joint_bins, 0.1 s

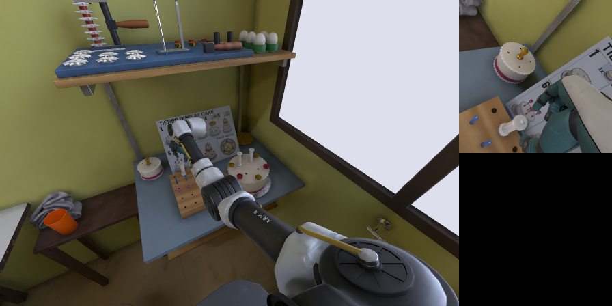R joints 56 -1 50 15 -72 -25, 697 -170 158, 0 1 -100, 90 43 1, 25, tips 15 19 124, 15 75 126, 7 44 74, -10 40 66, -21 39 59. Torso joints 436. Base. Head -32 40. Camera 66 -47 699, 65 -40 -65, -53 -85 0

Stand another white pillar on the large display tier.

127 127 129 126 129 129 66 128 128 128 128 128 128 128 128 128 128 128 128 128 128 128 128 128 128 128 128 128
